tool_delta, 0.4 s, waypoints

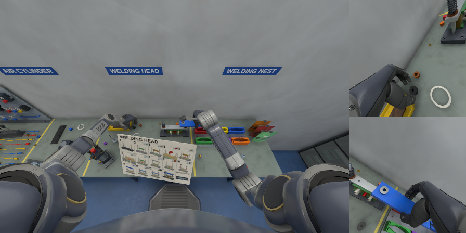R 130 615 387, 0 100 0, 6 0 100, 39, tips 14 20 124, 23 73 125, 6 74 125, -10 43 56, -22 42 51. L -324 776 467, 0 100 0, -50 0 -86, 34, tips 15 -22 125, 23 -72 126, 6 -71 125, -10 -40 67, -22 -39 60. Base. Head 0 54. Camera 821, 0 81 58, 100 0 0

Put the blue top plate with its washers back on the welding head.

R623529500499500494485t502521495i499489498m499489497r500499500l501500500 L499500500t500500500m500500500r500499499l500500500 B500500500
